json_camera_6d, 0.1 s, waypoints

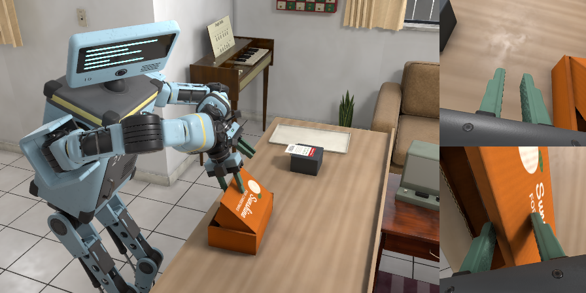R 47 142 1410, 36 87 33, 88 -19 -44, 43. L 115 24 1602, 76 64 6, -36 50 -79, 20. Base. Camera 935, -2 -88 -47
{"right": {"position": [0.047, 0.142, 1.410], "rotation": [0.318, -0.448, 0.836, 0.879, -0.191, -0.437], "gripper": 0.043}, "left": {"position": [0.115, 0.024, 1.602], "rotation": [0.536, -0.578, -0.615, -0.360, 0.503, -0.786], "gripper": 0.020}, "base": [0.000, 0.000, 0.000]}

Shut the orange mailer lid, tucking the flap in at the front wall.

{"right": {"position": [0.033, 0.168, 1.429], "rotation": [0.319, -0.451, 0.834, 0.760, -0.403, -0.509], "gripper": 0.042}, "left": {"position": [0.139, 0.016, 1.638], "rotation": [0.438, -0.436, -0.786, -0.472, 0.633, -0.614], "gripper": 0.020}, "base": [0.000, 0.000, 0.000]}
